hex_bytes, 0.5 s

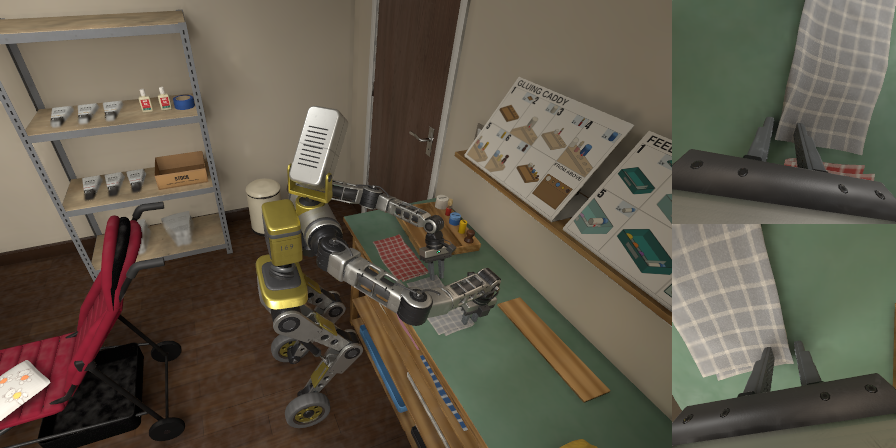R 464 1078 890, -4 99 9, 95 0 32, 29. L 393 1076 1098, 13 92 -37, -94 0 -33, 29. Base. Camera 1093, 0 60 80, 100 0 0

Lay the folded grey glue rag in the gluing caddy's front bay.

7FC7FD812800800800CF2801809803800800800CEE800800800
